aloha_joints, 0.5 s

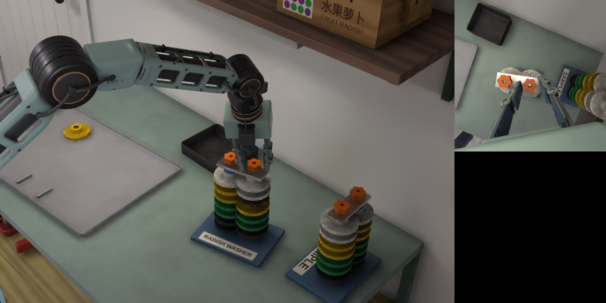R joints 26 45 12 68 4 53 -59, 690 -167 238, 29 12 -95, 61 -79 8, 42. Torso joints 424. Base. Camera -165 -939 1116, 57 57 -59, 71 -70 0
[0.455, 0.792, 0.215, 1.193, 0.069, 0.928, -1.030, 0.30, 0.424, 0.000, 0.000, 0.000]

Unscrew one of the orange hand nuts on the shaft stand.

[0.218, 0.724, -0.077, 1.298, 0.134, 0.804, -0.138, 0.30, 0.424, 0.000, 0.000, 0.000]
